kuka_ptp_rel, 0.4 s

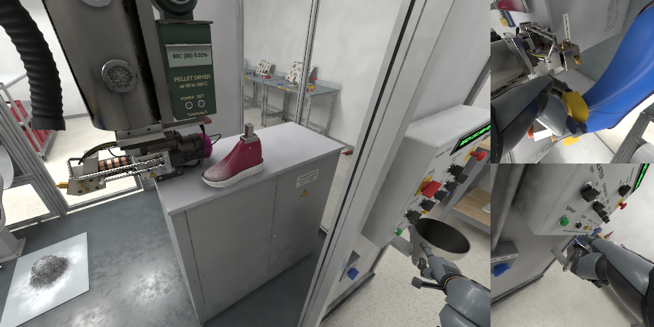R joints 19 59 -44 86 3 -36 77, 649 -389 108, 26 -7 -96, 93 -23 27, 0, tips 34 82 88, 33 143 96, 6 40 65, -13 37 59. L joints -1 87 31 40 94 -59 -129, 372 940 438, 38 83 -41, -75 54 38, 51, tips 21 -12 124, 27 -80 125, 6 -79 125, -15 -77 121. Torso joints 851. Base. Head 18 32. Camera 139 32 748, 81 26 -53, 31 -95 0

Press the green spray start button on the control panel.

R: PTP_REL {A1 0.35, A2 -0.23, A3 -0.20, A4 -0.49, A5 0.24, A6 0.11, A7 -0.21}
L: PTP_REL {A1 0.76, A2 0.06, A3 -0.79, A4 -0.12, A5 -0.17, A6 0.07, A7 0.14}
L: GRIP(36.5)
SET_base({forward -0.1, left 0.0, turn_left 0.05})
